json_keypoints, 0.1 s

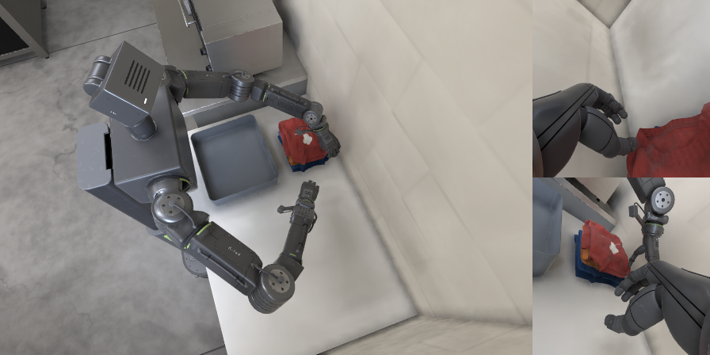R 476 -134 133, 14 22 -97, 51 82 26, 29, tips 13 19 104, 18 60 105, 3 60 105, -10 61 102, -23 62 92. L 626 24 104, 16 6 -99, -33 95 0, 29, tips 13 -18 105, 17 -60 105, 4 -60 105, -11 -61 102, -24 -62 92. Base. Camera 277 -490 1208, 6 39 -92, 96 -27 -5
{"right": {"points": [459.2, -160.2, 249.2, 463.3, -154.0, 127.0, 488.0, -114.0, 139.6], "thumb": [12.9, 18.7, 104.3], "index": [17.8, 59.7, 105.4], "middle": [3.4, 60.1, 105.3], "ring": [-10.4, 61.0, 101.9], "little": [-23.1, 62.0, 91.5]}, "left": {"points": [607.1, 17.0, 222.2, 617.9, 47.1, 104.0, 633.9, 0.7, 103.8], "thumb": [12.8, -18.5, 104.5], "index": [17.3, -60.2, 105.1], "middle": [3.6, -60.1, 105.3], "ring": [-10.5, -60.7, 102.1], "little": [-23.6, -62.4, 91.8]}, "base": [0.0, 0.0, 0.000]}

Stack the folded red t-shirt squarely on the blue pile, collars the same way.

{"right": {"points": [459.2, -160.2, 249.3, 463.3, -154.0, 127.1, 487.9, -114.0, 139.6], "thumb": [12.7, 18.0, 104.4], "middle": [3.4, 60.0, 105.3], "ring": [-10.2, 60.5, 101.9], "little": [-23.4, 61.6, 91.6]}, "left": {"points": [601.9, 10.3, 259.3, 610.9, 39.1, 140.6, 627.0, -7.5, 140.8], "thumb": [12.8, -17.7, 104.5], "index": [17.3, -60.3, 105.0], "middle": [3.6, -60.7, 105.4], "ring": [-10.5, -60.3, 102.1], "little": [-23.3, -61.7, 92.0]}, "base": [0.1, 0.0, 0.000]}
